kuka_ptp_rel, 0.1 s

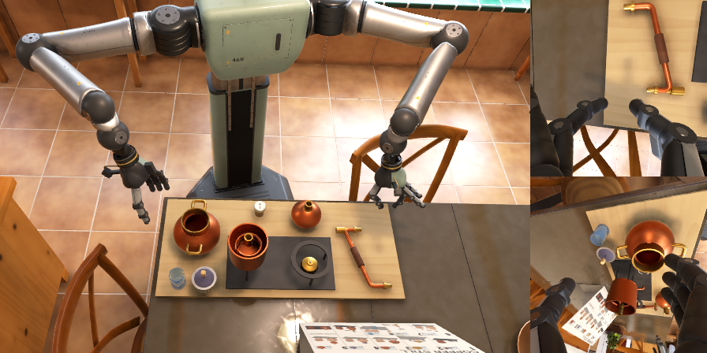R joints 84 90 -80 128 -69 2 -32, 448 -364 1065, 32 24 -92, -91 35 -23, 107, tips 0 -63 145, 23 61 146, 0 61 146, -23 61 146. L joints 100 59 -118 113 -61 -21 -146, 543 338 959, 34 8 -94, -25 -95 -17, 25, tips 0 22 145, 23 -99 132, 0 -21 147, -23 -99 132. Torso joints 817. Base. Camera 1147 -277 2164, -54 18 -82, 24 97 5

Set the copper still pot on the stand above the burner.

R: PTP_REL {A1 -0.41, A2 -0.84, A3 -0.13, A4 0.15, A5 -0.25, A6 -0.87, A7 -3.21}
R: GRIP(106.4)
L: GRIP(25.0)
